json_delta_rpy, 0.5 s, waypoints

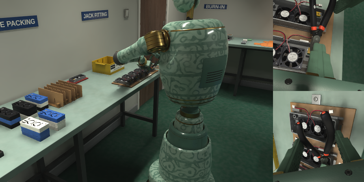R 618 -133 81, 46 22 -86, -59 -65 -49, 57. L 574 -60 49, 37 -67 -64, -87 -49 1, 0. Base. Camera -935 956 607, 79 -47 -38, -51 -86 0

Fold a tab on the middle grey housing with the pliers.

{"right": {"position": {"x": -0.1, "y": 1.2, "z": 4.3}, "rotation": {"roll": 0.1, "pitch": 0.1, "yaw": 0.1}, "grip": 0.43}, "left": {"position": {"x": -7.0, "y": -3.1, "z": 13.2}, "rotation": {"roll": 0.6, "pitch": 0.0, "yaw": 0.6}}, "base": {"forward": 0.2, "left": 0.2, "turn_left": 0.0}}
